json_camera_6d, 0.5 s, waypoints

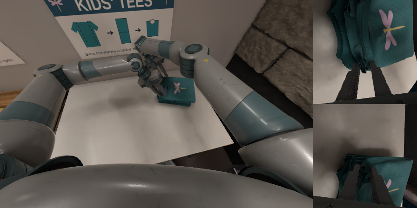R 60 -197 757, 54 53 66, 83 -21 -51, 26. L 37 -64 668, 54 52 66, 83 -21 -51, 26. Base. Head 3 56. Camera 612, 0 -55 -83
{"right": {"position": [0.060, -0.197, 0.757], "rotation": [0.129, -0.824, 0.552, 0.835, -0.211, -0.509], "gripper": 0.026}, "left": {"position": [0.037, -0.064, 0.668], "rotation": [0.126, -0.826, 0.549, 0.834, -0.212, -0.510], "gripper": 0.026}, "base": [0.000, 0.000, 0.000], "head": [0.052, 0.977]}

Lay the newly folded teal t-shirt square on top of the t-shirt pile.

{"right": {"position": [0.005, -0.212, 0.749], "rotation": [0.129, -0.825, 0.550, 0.929, -0.094, -0.359], "gripper": 0.029}, "left": {"position": [-0.018, -0.078, 0.660], "rotation": [0.125, -0.825, 0.551, 0.928, -0.099, -0.359], "gripper": 0.029}, "base": [0.000, 0.000, 0.000], "head": [0.053, 0.977]}
